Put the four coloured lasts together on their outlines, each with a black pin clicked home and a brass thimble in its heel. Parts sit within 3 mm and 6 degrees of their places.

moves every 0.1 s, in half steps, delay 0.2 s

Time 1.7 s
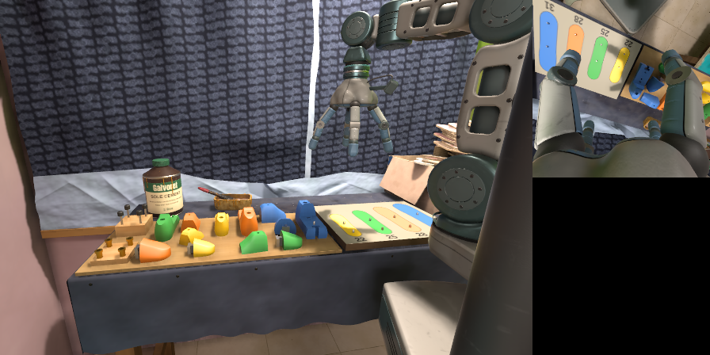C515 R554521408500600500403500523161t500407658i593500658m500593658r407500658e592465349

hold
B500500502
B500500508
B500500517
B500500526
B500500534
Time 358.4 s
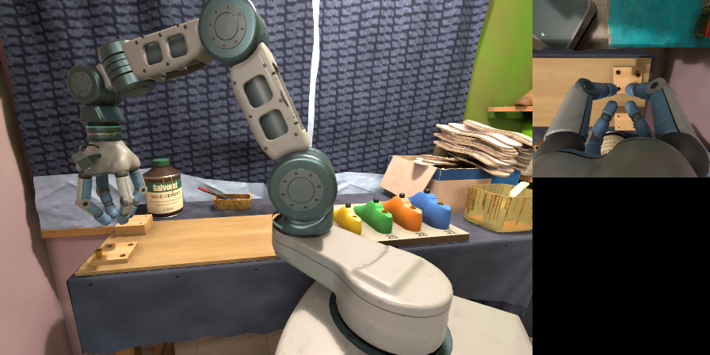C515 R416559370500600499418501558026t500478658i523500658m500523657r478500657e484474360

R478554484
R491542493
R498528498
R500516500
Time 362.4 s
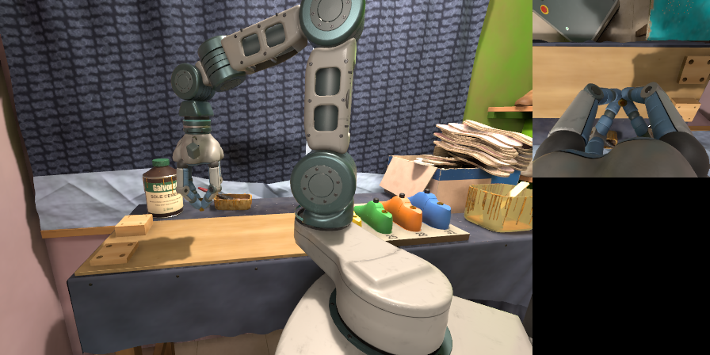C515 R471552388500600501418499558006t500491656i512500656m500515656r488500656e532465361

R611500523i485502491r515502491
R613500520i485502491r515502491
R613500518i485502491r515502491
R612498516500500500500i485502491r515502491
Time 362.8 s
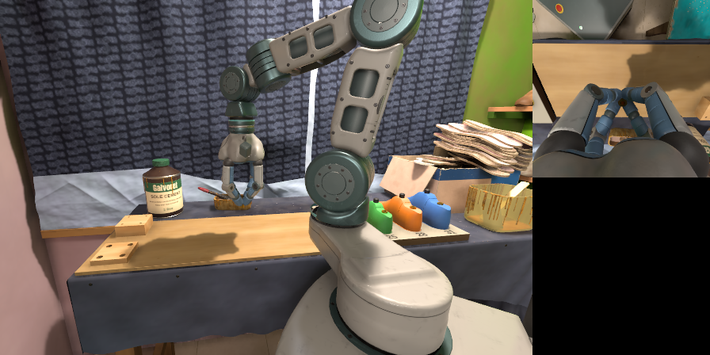C515 R495553393500600500418499558006t500491656i512500656m500515656r488500656e551467356

R612498514i485502491r515502491
R614500512i485502491r515502491
R614500510i485502491r515502491e558508458
R613500506i485502491r515502491e561500465
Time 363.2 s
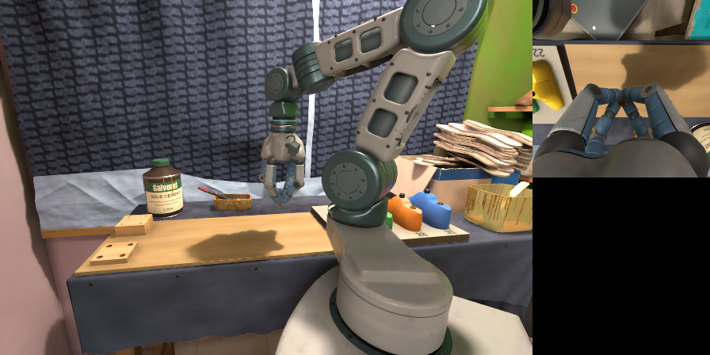C515 R516552395499600500418499558006t500491656i512500656m500515656r488500656e566470346

R615500504i485502491r515502491e559494468
R613500502i485502491r515502491e549492465
R605502501i485502491m500482490r515502491e537490466
R594510498i485502491r515502491e527488471
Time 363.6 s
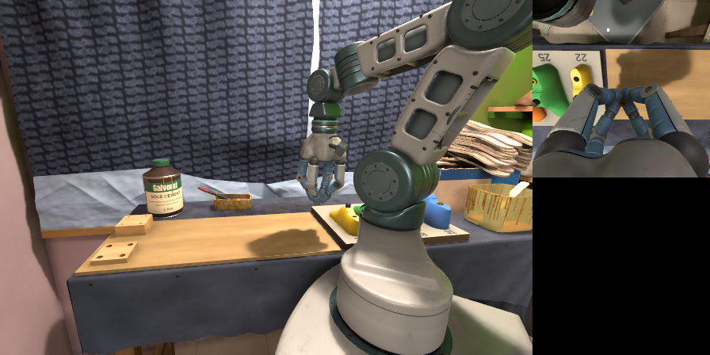C515 R542553397499600500418499558006t500491656i512500656m500515656r488500656e578470338

R578522498i485503491r515503491e518488482
R558528498t500507496i485503491r515503491e511488493
R534526498i485503491r515503491e504492502
R518518498i485503491r515503491e502496504
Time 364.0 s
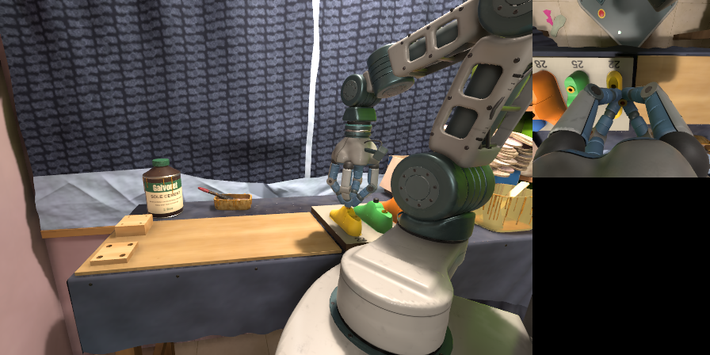C515 R557557396499600500418499558006t500491656i512500656m500515656r488500656e582467333

R506510499i485503491r515503491
R502502500500500500500i485503492r515503491
Ri485503492r515503491
Ri485503492r515503491
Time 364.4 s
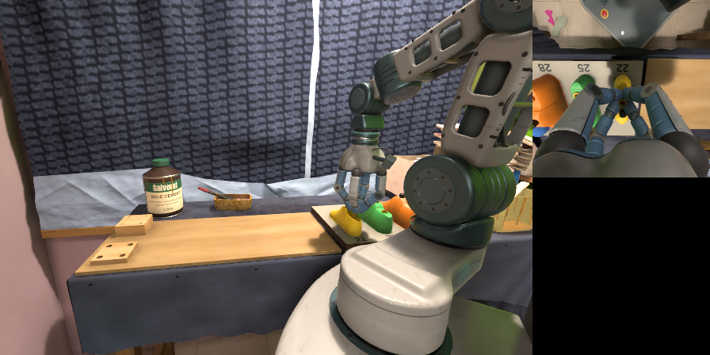C515 R559559396499600500418499558006t500491656i512500656m500515656r488500656e583466333

Ri485503492r515503491
R500502500i485503491r515503491
R498504500i485503491r515503491
R498508500t500507497i485503491r515503491
R498510500i485503492r515503491
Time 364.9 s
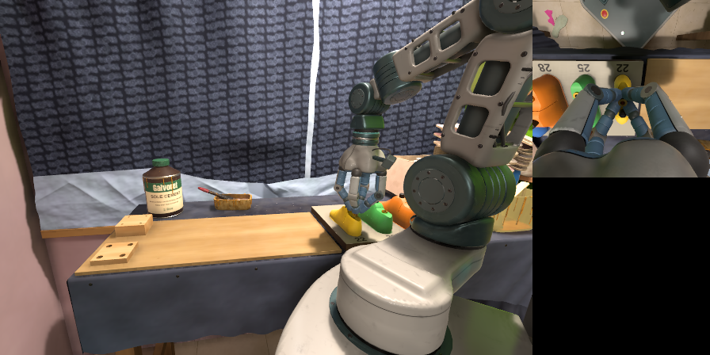C515 R559559396499600500418500558006t500490656i512500656m500515656r488500656e583466334

R500510500i485503492r515503491
R500510500i485503492r515503491
R500512500i485503491r515503491
Ri485503491r515503491
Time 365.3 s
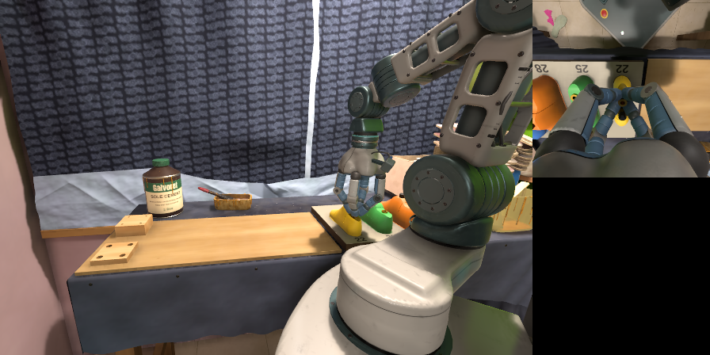C515 R558561396499600500418499558005t500491656i512500656m500515656r488500656e582466335

Ri485503491r515503491e503496508
Ri485503491r515503491
Ri485503491r515503491
R500500500i485503491r515503491
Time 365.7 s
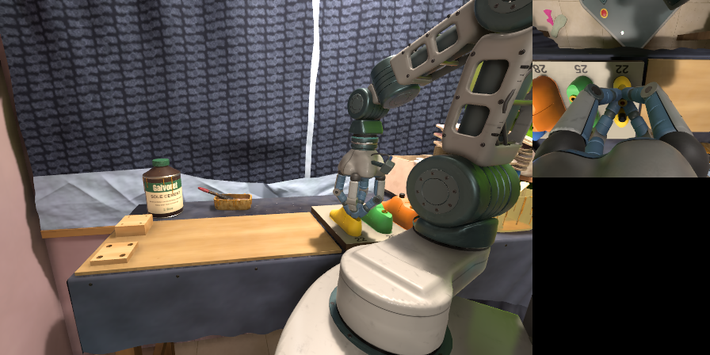C515 R558562396499600500418499558005t500491656i512500656m500515656r488500656e583465336

R500500500i485503491r515503491
Ri485503491r515503491
Ri485503491r515503491
Ri485503492r515503491
Rt500504498i491502496m500490495r509502495
R500502500t500501500i499500500m500499500r501500500
R500504500t500498500i502500500m500502500r498500500
Rt500496500i504500500m500504500r496500500
Rt500491500i507500500m500506500r493500500
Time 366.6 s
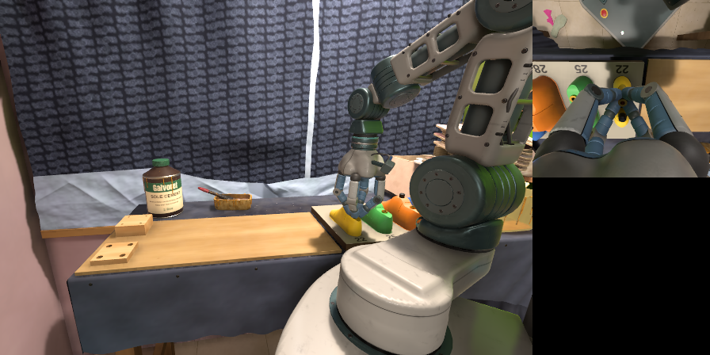C515 R558562396499600500418499558008t500490657i514500657m500516657r487500657e583465335

Rt500490500i507500500m500508500r492500500
Rt500493501m500510502r495500501
Ri502500501m500510502
R500498500m500510503
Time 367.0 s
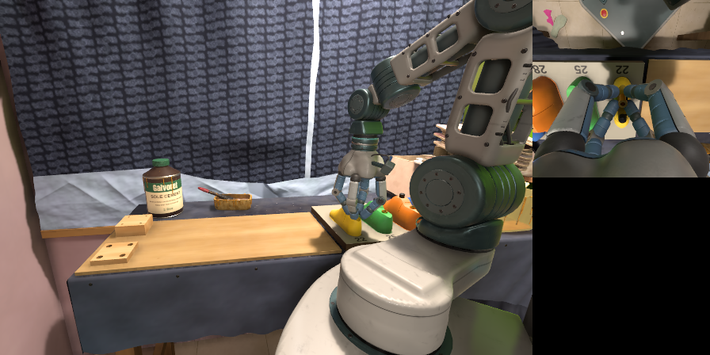C515 R558562396500600500418500558021t500480657i520500657m500520655r480500657e583465336

R500494502m500510503
R498490502500500498500m500510504
R500488500m500500502
R500488500m500493500
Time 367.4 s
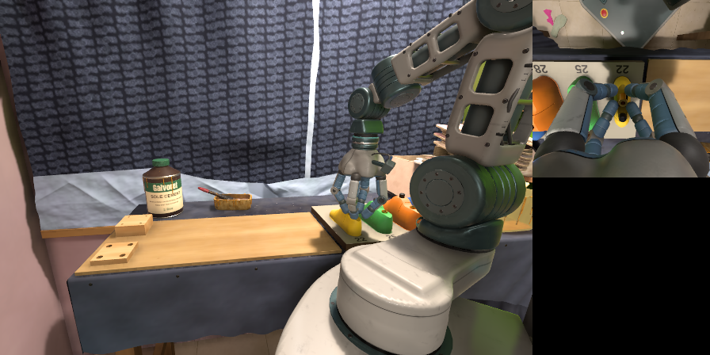C515 R559561396500600500418500558031t500479658i521500658m500529658r479500657e583466335

R500488500m500491499
R500488500
R500488500
R500488500t500505500i494500500m500494500r504500500
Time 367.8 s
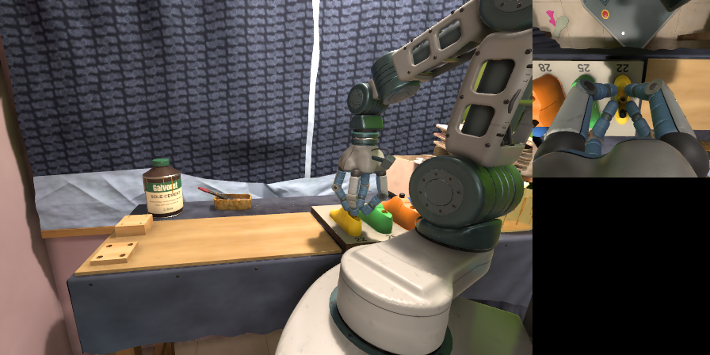C515 R559558396500600500418500558024t500479658i521500658m500522658r479500657e583466334

R500488500
R498490500t500505500i494500500m500494500r505500500
R498494500t500506500i494500500m500494500r505500500
R500498500t500505500i494500500m500494500r505500500
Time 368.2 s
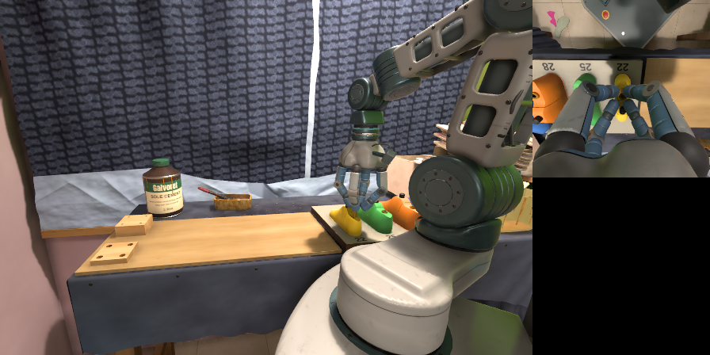C515 R558556396500600500418500558013t500484658i515500658m500516658r483500657e584466333

Rt500506500i494500500m500494500r505500500
R500504500t500506499i494500499m500494499r505500500
R500508500t500506499i494500499m500493499r505500500
R500512500t500506499r506500500
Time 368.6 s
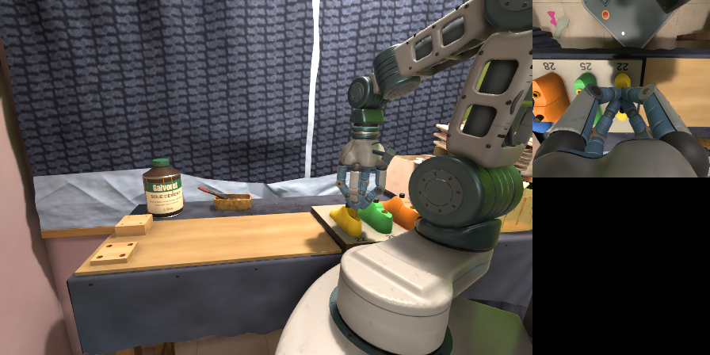C515 R558556396500600500418500558004t500489658i511500659m500512659r487500658e584466333

R500512500t500504499i496500498m500496499r505500499
R502516498t500507497i490500495m500491496r508500496
R502518498
R502518498
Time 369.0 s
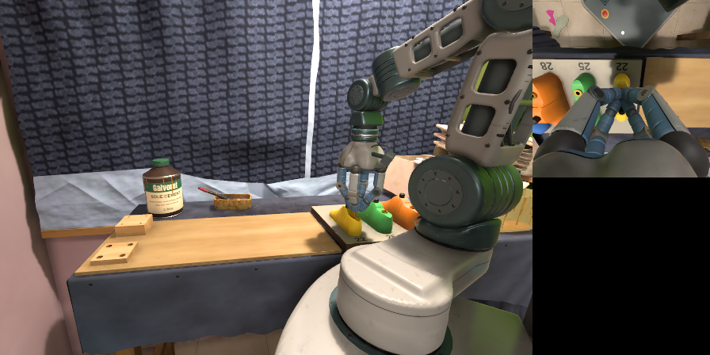C515 R558558396500600500418500558002t500490659i511500659m500511659r488500659e583466334

R502518498m500491496r508500496
R502520498
R504520500t500508496i488500494m500489495r511500495
R502520500t500512493i482500490m500483491r516500491
